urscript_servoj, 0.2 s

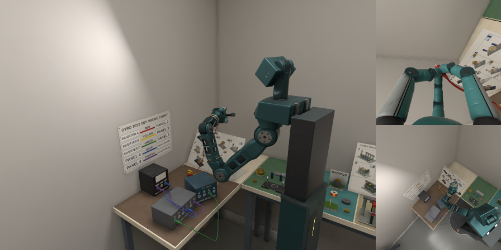R joints -20 34 132 -108 -69 -143, 447 -124 461, 37 -90 -22, 25 32 -91, 0, tips 0 0 143, 10 6 149, -10 6 149. Torso joints 632. Base. Camera -456 961 867, 72 -62 -31, -67 -75 -4
servoj([-0.3445, 0.5962, 2.2993, -1.8841, -1.2032, -2.4911])
rq_move(255)
set_thumb([0.000, 0.000, 0.143])
set_index([0.010, 0.006, 0.149])
set_middle([-0.010, 0.006, 0.149])
set_torso([0.632])
set_base([0.000, 0.000, 0.0000])

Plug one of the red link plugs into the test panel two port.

servoj([-0.3433, 0.6850, 2.2928, -1.9069, -1.2464, -2.5217])
rq_move(213)
set_thumb([0.001, 0.011, 0.134])
set_index([-0.024, -0.014, 0.114])
set_middle([0.022, -0.007, 0.124])
set_base([0.000, 0.000, -0.0002])
